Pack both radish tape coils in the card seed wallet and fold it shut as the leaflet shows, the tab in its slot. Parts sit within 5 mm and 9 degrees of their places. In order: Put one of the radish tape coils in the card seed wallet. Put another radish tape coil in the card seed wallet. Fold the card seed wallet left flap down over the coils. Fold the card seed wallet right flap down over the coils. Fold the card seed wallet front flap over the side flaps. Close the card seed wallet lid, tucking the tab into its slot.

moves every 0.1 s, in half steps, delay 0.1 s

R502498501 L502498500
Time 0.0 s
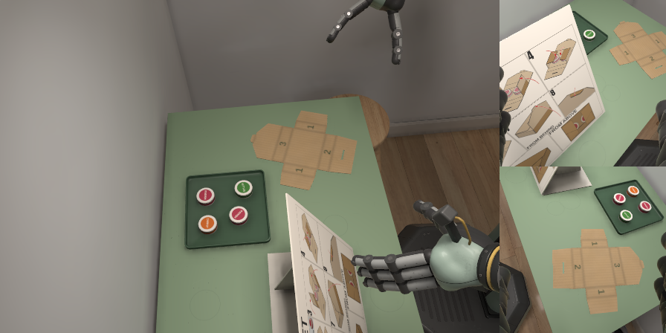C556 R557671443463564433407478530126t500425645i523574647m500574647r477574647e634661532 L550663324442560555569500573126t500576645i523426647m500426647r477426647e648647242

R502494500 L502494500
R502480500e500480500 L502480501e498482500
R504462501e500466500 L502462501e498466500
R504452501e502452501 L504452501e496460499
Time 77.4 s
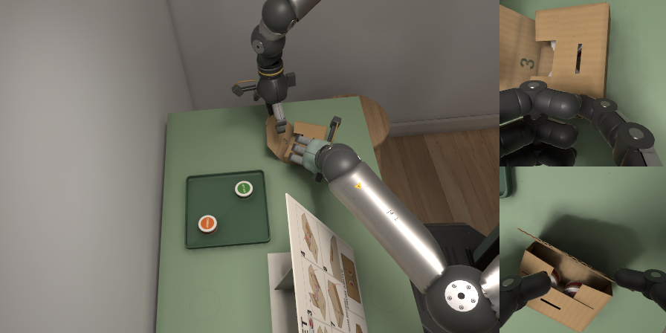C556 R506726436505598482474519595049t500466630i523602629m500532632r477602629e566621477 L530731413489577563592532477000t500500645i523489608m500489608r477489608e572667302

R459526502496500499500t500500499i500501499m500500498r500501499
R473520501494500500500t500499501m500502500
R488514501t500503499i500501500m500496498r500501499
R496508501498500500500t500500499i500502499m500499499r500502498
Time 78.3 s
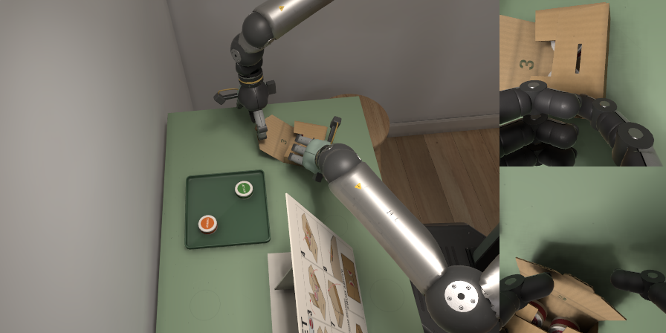C556 R496732437506598480473521594044t500468629i523602629m500530630r477602629e562629466 L530731413489577563592532477000t500500645i523489608m500489608r477489608e572667302

R500506498491502498500
R499508496493502498500t500505500m500495500
R499508494496500499500m500495500
R500506494496500499500t500502500m500495500
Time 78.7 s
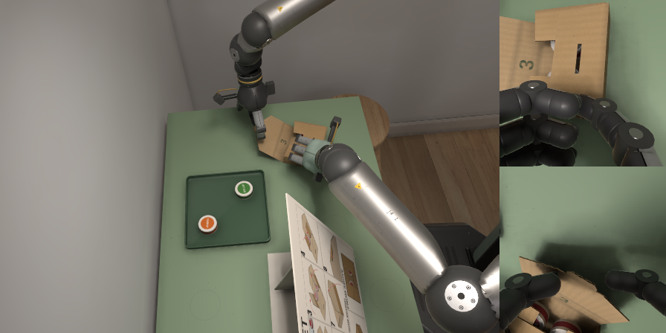C556 R496734436507597476474525593033t500474629i523602629m500525630r477602629e562631466 L530731413489577563592532477000t500500645i523489608m500489608r477489608e572667302

R500506494496500499500t500502499 Lt500509505
R500506494t500503499
R501506496500500502500t500500499i500499500m500498499r500499501
R500510498510502508500t500501499i500497503m500496498r500497503
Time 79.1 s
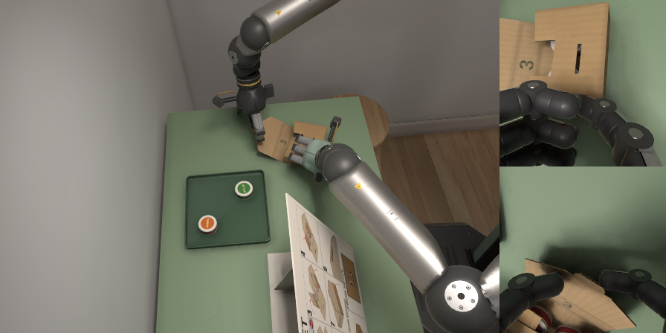C556 R495735435508596473474528592027t500476629i523602629m500520630r477602629e562633465 L530731413489577563592532477000t500500645i523489608m500489608r477489608e572667302

R496516501520502513500i500495504m500495499r500496504
R496518501523502519500t500501500i500496503m500496499r500494505
R496518501525502525500t500502500i500496503r500494505 Lt500510504
R497518503522500529500i500495504r500494505
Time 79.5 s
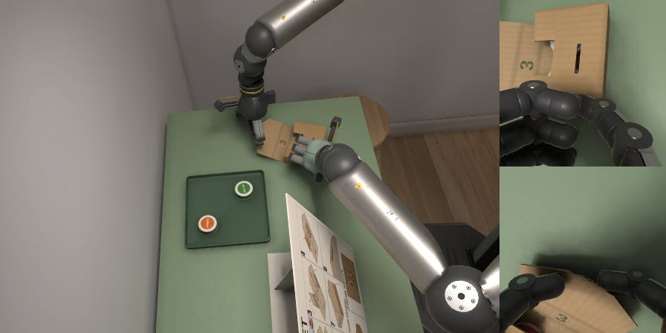C556 R494738435498599484473515595025t500477628i523597634m500519630r477599633e562631466 L530731413489577563592532477000t500499645i523489608m500489608r477489608e572668302

R498516500518500530500i500495504m500496498r500493505
R500512500514500529500i500497502m500497499r500496502 Lt500511505
R502508500511500528500i500502498r500499500e507508527
R503504497510500522500i500504497m500499500r500499500e505518521
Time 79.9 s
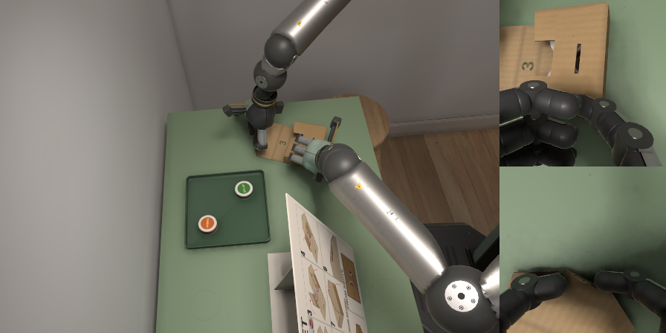C556 R493742436476597498472495596021t500478628i523592638m500516630r477593637e563629471 L530731413489577563592532477000t500499645i523489608m500489608r477489608e572668302

R505502497508500516500t500500501i500502498r500501499
R509500496506500509500i500501499m500502501r500503498
R511500495504502501500t500500501i500502498m500503500r500504497
R511500495499500494500i500503498r500504497
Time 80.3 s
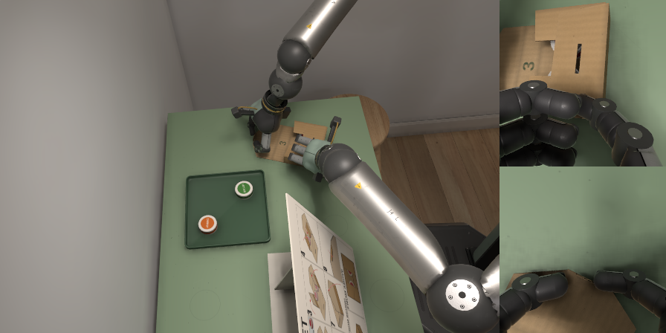C556 R493742435464593504473485595020t500479628i523594636m500517630r477593636e564631474 L530731413489577563592532477000t500500645i523489608m500489608r477489608e572667302

R511502495493496489500i500503498m500501500r500503498
R508504498490498486500i500502498m500497500r500503498
R508504498490500484500i500502499
R506504499493498489500m500500501
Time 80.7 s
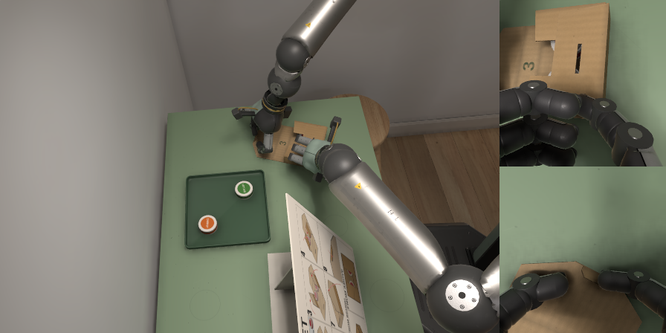C556 R495742434471596501472491596022t500479628i523597633m500519630r477598633e564631475 L530731413489577563592532477000t500500645i523489608m500489608r477489608e572667302

R504502499497498495500m500501500r500501499 Lt500511504
Ri500501499
hold
hold
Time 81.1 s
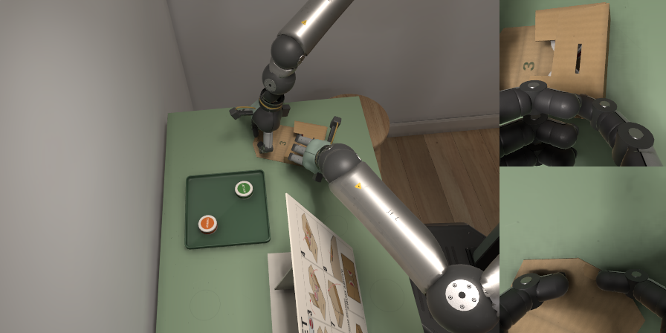C556 R496742434476597497471496596021t500480628i523599632m500518630r477599632e564631474 L530731413489577563592532477000t500500645i523489608m500489608r477489608e572667302

hold
Lt500510505
Rr500501500
hold
hold
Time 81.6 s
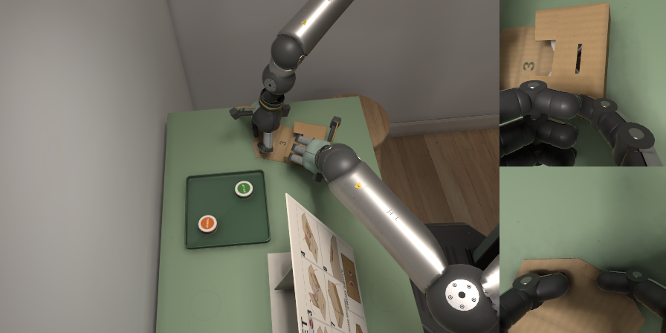C556 R496743434476597497471496596021t500480628i523600631m500518630r477601631e564631474 L530731413489577563592532477000t500500645i523489608m500489608r477489608e572667302

hold
Rr500501499 Lt500509504
hold
hold
Rr500499501
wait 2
Rr500500499
hold
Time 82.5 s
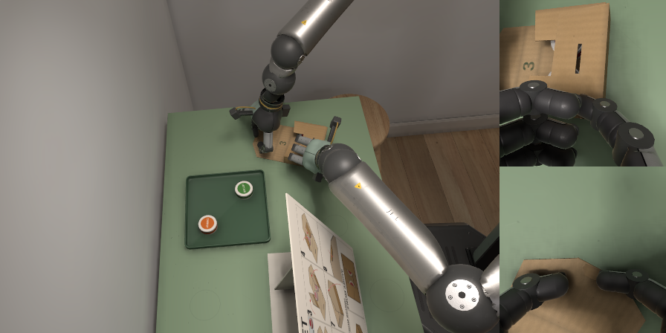C556 R496743434476597497471496596021t500480628i523600631m500518630r477600631e564631474 L530731413489577563592532477000t500500645i523489608m500489608r477489608e572667302

Rr500500499
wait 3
Lt500509505
R500500500
R498496500504502501500t500499501i500501499m500502501
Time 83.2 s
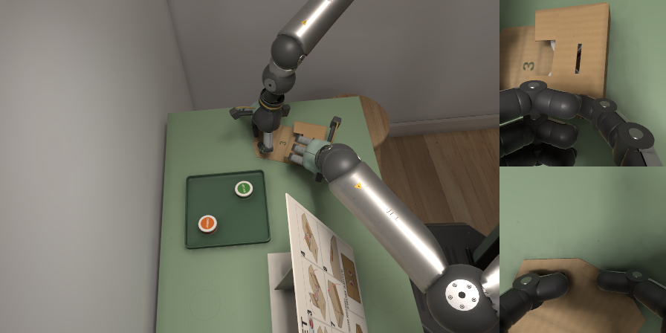C556 R496743434476597497471496596021t500480628i523600631m500518630r477600631e564631474 L530731413489577563592532477000t500500645i523489608m500489608r477489608e572667302

R494492501507504502500t500498501i500502498m500503501r500502499
R487492505503506495500t500497501r500503498
R484496508498510484500m500502500r500501499
R480498509495522481500i500501499r500501500
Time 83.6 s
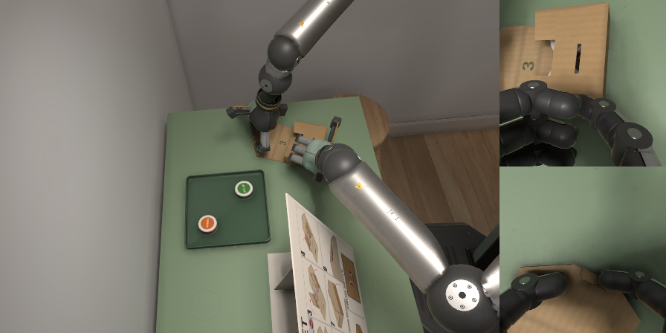C556 R494742435479598500474494596025t500478629i523602630m500521631r477602629e563631472 L530731413489577563592532477000t500499645i523489608m500489608r477489608e572667302

R478498510495532481500
R484502508496536483500
R491504506496538485500 Lt500510504
R506504507497540488500
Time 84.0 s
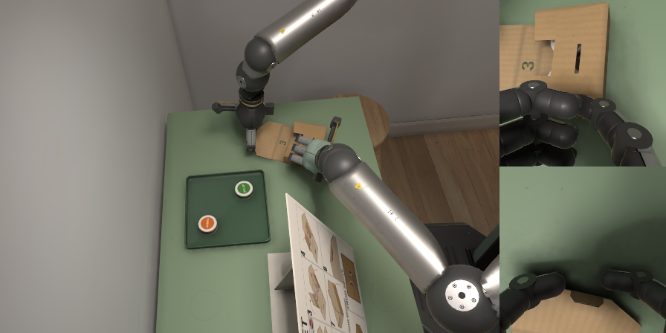C556 R490742437493600500497500600027t500477629i523602629m500522631r477603629e561636460 L530731413489577563592532477000t500499645i523489608m500489608r477489608e572667302

R516502506498536492500
R522502505499530494500
R525498500499526494500
R524492498499516496500
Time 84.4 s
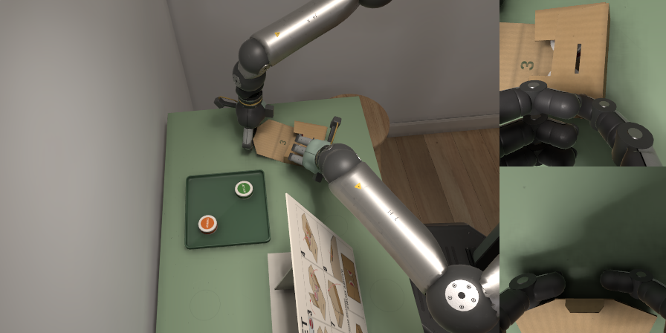C556 R493743437499600499523501597027t500477629i523602629m500522631r477603629e561640455 L530731413489577563592532477000t500499645i523489608m500489608r477489608e572667302

R520484497500508500500
R515476496498506500500 Lt500511505
R515472496498508500500
R519464495498508500500
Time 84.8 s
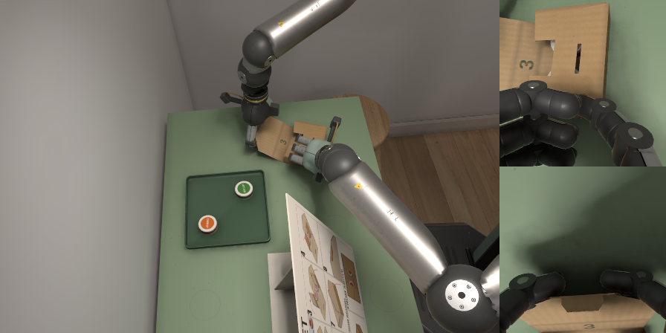C556 R496739437500600498530502595027t500477629i523602629m500522631r477603629e561637461 L530731413489577563592532477000t500499645i523489608m500489608r477489608e572667302

R527454493496506501500
R535454491496506501500
R541458490498506500500
R545468490498508499500
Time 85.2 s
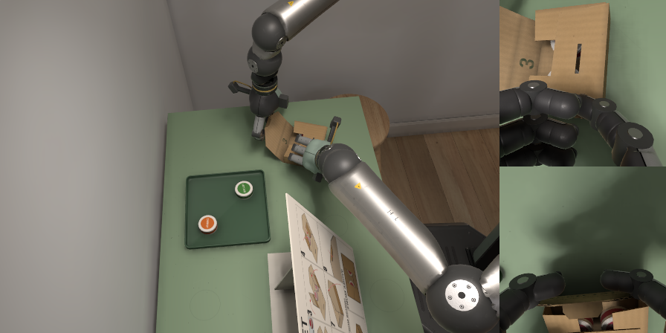C556 R502730435498600496536504593027t500477629i523602629m500522631r477603629e563631471 L530731413489577563592532477000t500500645i523489608m500489608r477489608e572667302

R547474490498512499500
R549484489498512500500
R549492491498510500500m500501500
R546500494498512500500
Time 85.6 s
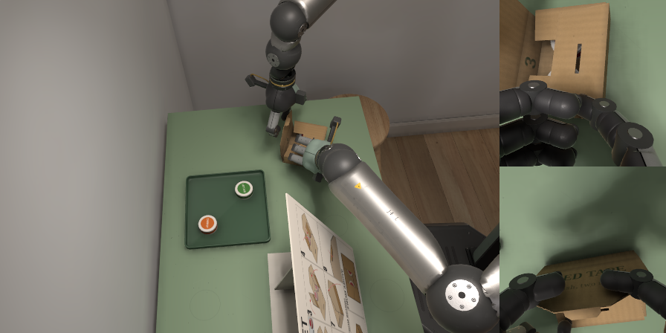C556 R513725433497600495543505590027t500477629i523602629m500522631r477603629e567628480 L530731413489577563592532477000t500500645i523489608m500489608r477489608e572667302

R538506496496512501500
R534510497496510501500
R533514500498510499500
R527516499500510498500
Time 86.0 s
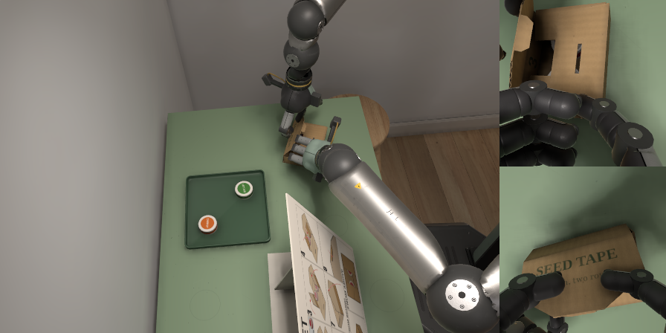C556 R521726432496600494550507586028t500476629i523602629m500522630r477603629e570629488 L530731413489577563592532477000t500500645i523489608m500489608r477489608e572667302

R520516499500508500500
R515516500500506500500
R513516501500506500500m500501501
R508516500
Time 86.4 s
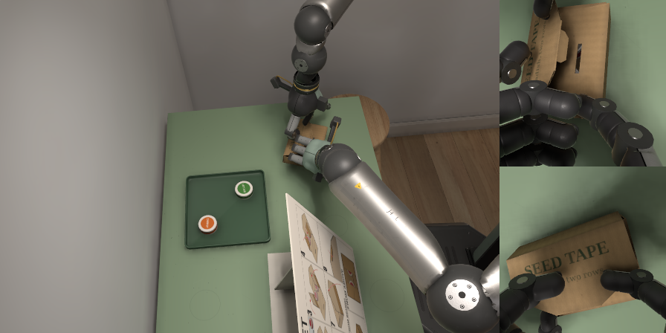C556 R524730432496600494555507583028t500476629i523602629m500522630r477603629e571632490 L530731413489577563592532477000t500500645i523489608m500489608r477489608e572667302

R506512499500502500500
hold
R502502500
hold
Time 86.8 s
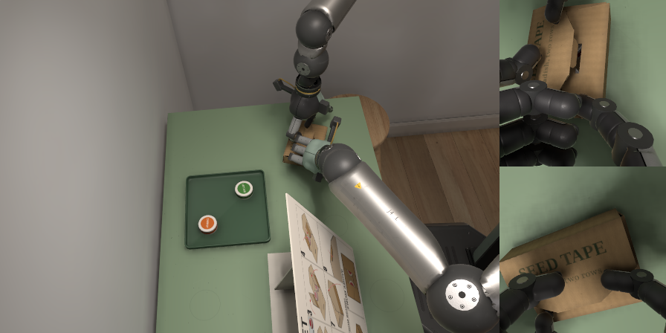C556 R525732432496600494557507582028t500476629i523602629m500522631r477603629e571633490 L530731413489577563592532477000t500500645i523489608m500489608r477489608e572667302

hold
hold
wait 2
R502504500
R502506500
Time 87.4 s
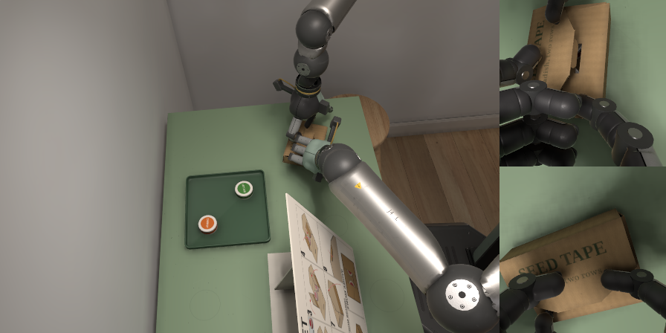C556 R525732432496600494556507582028t500476629i523602629m500522631r477603629e571633490 L530731413489577563592532477000t500500645i523489608m500489608r477489608e572667302

R500506500
R500504500 Lt500511504
R502504500
R502504500
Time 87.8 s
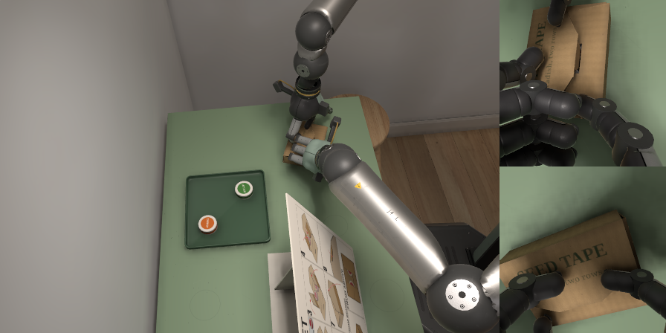C556 R525733432496600494557507582028t500476629i523602629m500522631r477603629e571634490 L530731413489577563592532477000t500500645i523489608m500489608r477489608e572667302

R502504500 Lt500511505
R502504500
R500504500
R500504500
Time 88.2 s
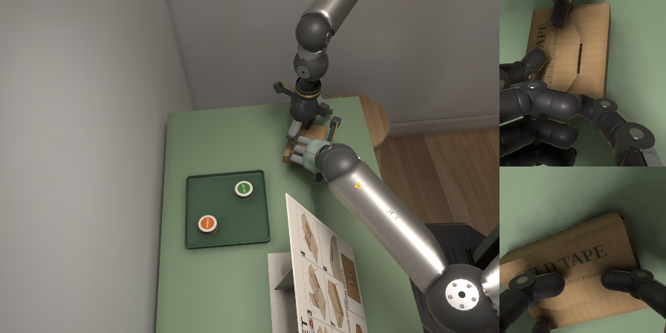C556 R526734432496600494556507582028t500476629i523602629m500522631r477603629e571635490 L530731413489577563592532477000t500500644i523489608m500489608r477489608e572667302

R502504500
R502506500
Lt500510505
R500498500 L500500500500500500500
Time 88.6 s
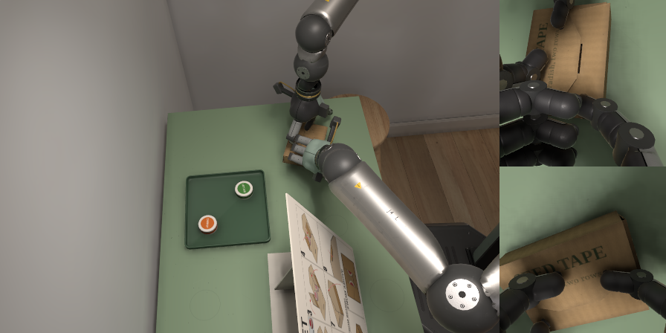C556 R526735432496600494557507582027t500476629i523602629m500521630r477603629e571635490 L530731413489577563592532477000t500500645i523489608m500489608r477489608e572667302

Rm500502502
hold
Lt500508503
Lt500507503
hold
R502498500 L504502499t500506503
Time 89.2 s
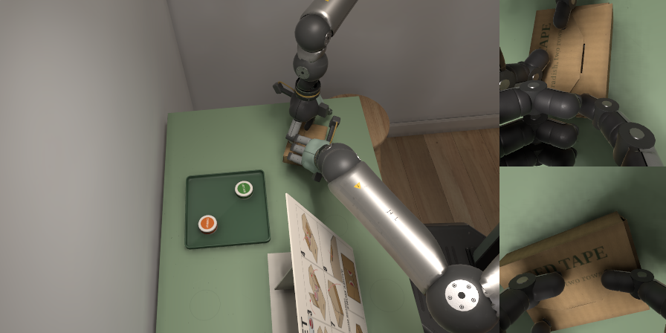C556 R525735432496600494556507582028t500476629i523602629m500522631r477603629e571635490 L529731413489577563592532477000t500502646i523489608m500489608r477489608e572667302

R502492500 L504498499
R502484500 L504492499t500505502
R504478499m500499500 L504482499t500504502
R504474501t500497500m500502499 L503476497t500502501
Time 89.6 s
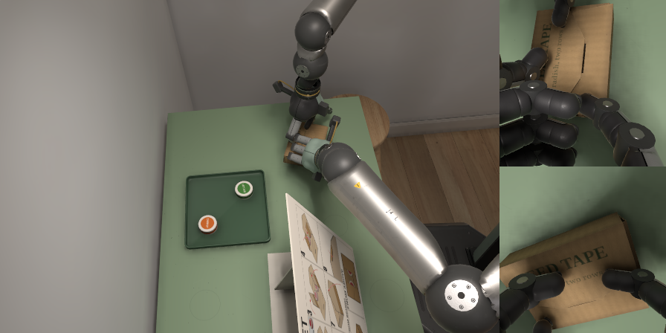C556 R525733432496600494556507582029t500476629i523602629m500523631r477603629e571634490 L529730413489577563592532477000t500504647i523489608m500489608r477489608e572666301

R501474506t500494500m500506499 L504478493t500496498
R502470514t500490501m500509500 L507480486t500494497
R504456524t500491501m500508501e510466516 L508472475
R506446530e516450521 L510464466
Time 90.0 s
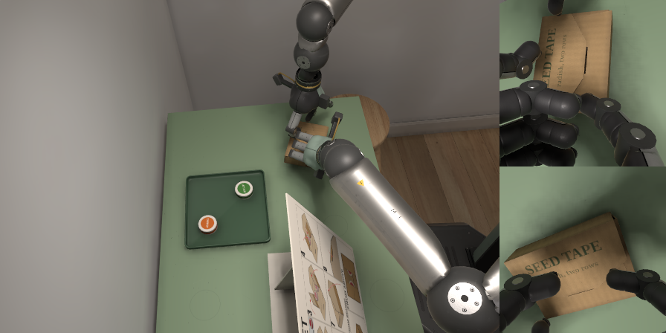C556 R525728434496600494557507582039t500472629i523602629m500528631r477603629e572631492 L530726411489577563592532477000t500503647i523489608m500489608r477489608e572665299

R506442531e518448520 L513458464
R506450530500500500500e516452514 L513458462
R504462522 L511460462
R503480512 L509470471
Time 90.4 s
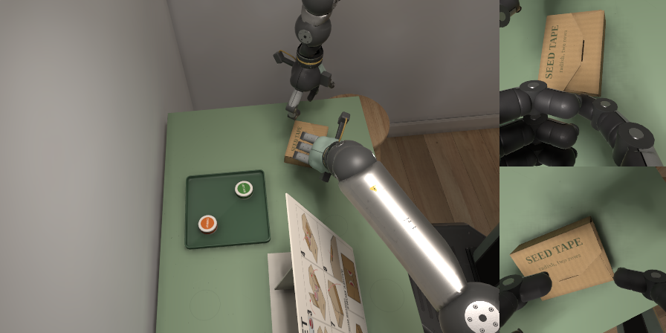C556 R526716441496600494556508582049t500466630i523602629m500532632r477603629e577620497 L532717404489577563592532477000t500501645i523489608m500489608r477489608e574661292

R501490504 L507478480
L505486488
hold
hold
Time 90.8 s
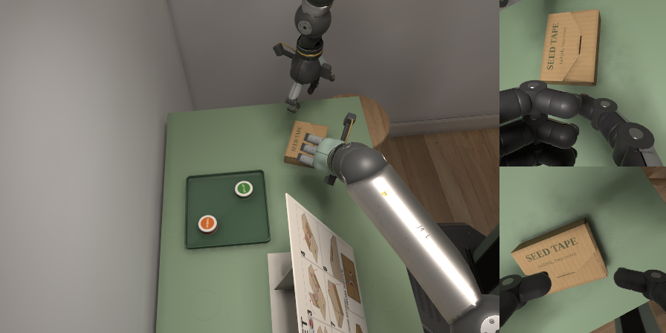C556 R526713443496600494556507582050t500465630i523602629m500532632r477603629e578618498 L534712399489577563592532477000t500501645i523489608m500489608r477489608e575658287

hold
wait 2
L503498497
hold
hold
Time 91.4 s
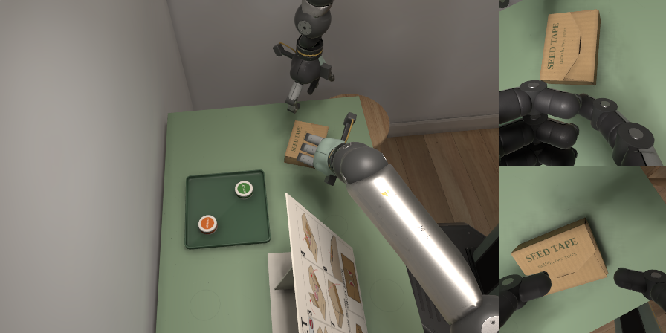C556 R526713443496600494556507582050t500465630i523602629m500532632r477603629e578618498 L534712399489577563592532477000t500501645i523489608m500489608r477489608e575658287

hold
hold
hold
hold
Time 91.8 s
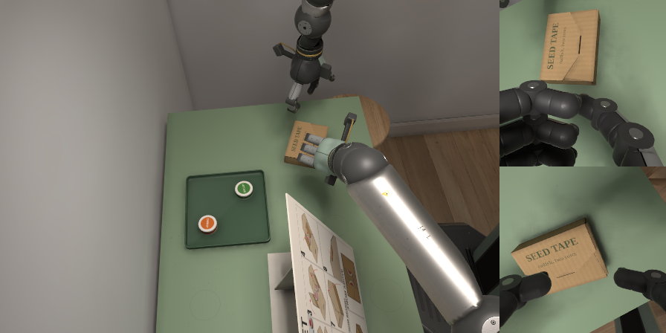C556 R526713443496600494556507582050t500465630i523602629m500532632r477603629e578618498 L534712399489577563592532477000t500501645i523489608m500489608r477489608e576658287

hold
hold
hold
hold
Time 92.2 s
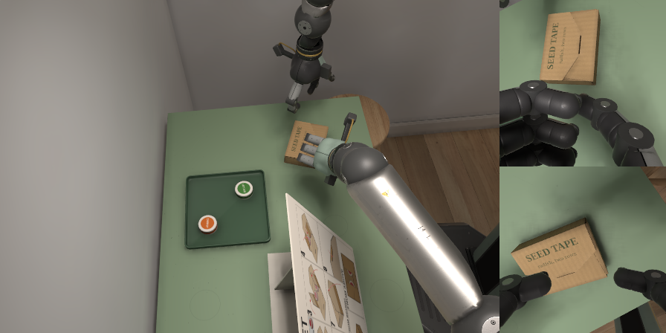C556 R526713443496600494556507582050t500465630i523602629m500532632r477603629e578618498 L534712399489577563592532477000t500501645i523489608m500489608r477489608e576658287

done
